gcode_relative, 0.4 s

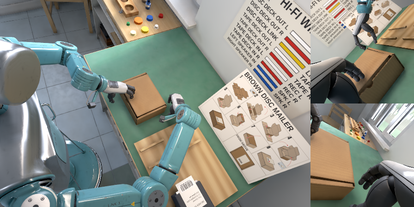R 630 -65 858, -2 13 -99, 54 84 10, 47, tips 15 16 124, 22 78 125, 4 78 125. L 444 64 870, 15 -4 -99, -97 17 -15, 71, tips 15 -4 125, 21 -89 126, 5 -92 125. Base. Camera 287 -311 1660, 32 33 -89, 87 -46 14

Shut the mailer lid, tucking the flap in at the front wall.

T1 G91 G1 X-18.2 Y-24.1 Z-0.2 A10.1 B17.3 C-16.2 S41.5
T1 M100 (thumb) 0.1 0.8 0.0
T1 M100 (index) -1.0 0.3 0.0
T1 M100 (middle) 0.0 -1.6 0.0
T2 G91 G1 X26.6 Y51.4 Z15.6 A-15.1 B8.7 C4.5 S61.9
T2 M100 (thumb) -1.0 0.5 -1.6
T2 M100 (index) -0.1 1.2 -1.6
T2 M100 (middle) 0.0 6.4 -0.3
